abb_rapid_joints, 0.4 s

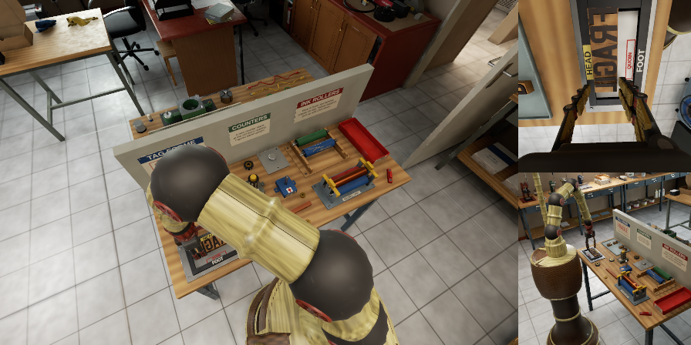R joints -55 27 37 97 1 18 -57, 313 410 52, -1 0 -100, -93 -36 1, 60. Torso joints 383. Base. Camera 45 193 1000, 53 -5 -85, -9 -100 1
MoveAbsJ [-55.2,27.2,37.3,97.0,0.7,18.4,-56.7], vmax, fine, tool0;
g_MoveTo 60.2;
Set_torso [382.9];
Set_base [0.0,0.0,0.0];

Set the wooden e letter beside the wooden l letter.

MoveAbsJ [-47.9,28.1,34.5,93.5,0.9,23.9,-67.0], vmax, fine, tool0;
g_MoveTo 40.2;
Set_base [0.0,0.1,0.0];
